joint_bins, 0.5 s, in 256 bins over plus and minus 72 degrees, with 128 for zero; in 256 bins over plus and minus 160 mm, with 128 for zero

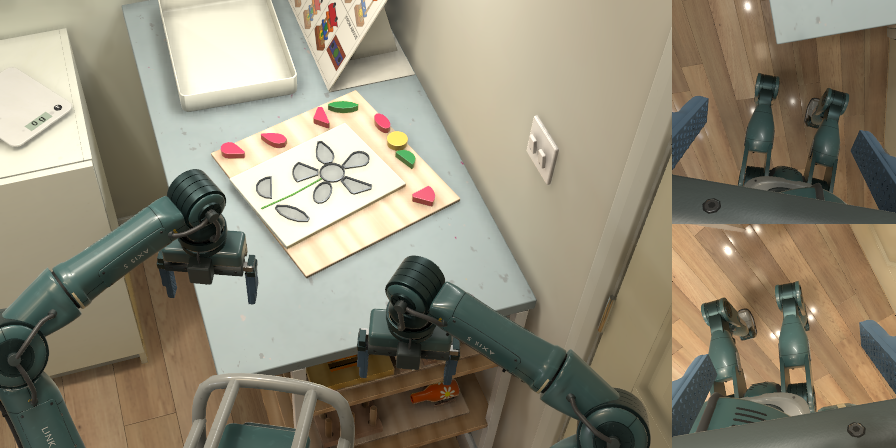R joints -30 138 75 107 -40 103 -115, 311 -165 1113, 0 0 -100, 0 -100 0, 110. L joints 153 24 -120 81 -36 102 -132, 395 130 1154, 0 0 -100, 0 -100 0, 110. Torso joints 255. Base. Camera -432 -136 2321, 64 6 -77, 10 -100 0

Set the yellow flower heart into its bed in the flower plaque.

128 128 128 128 128 128 128 255 128 128 128 128 128 128 128 255 128 147 185 116
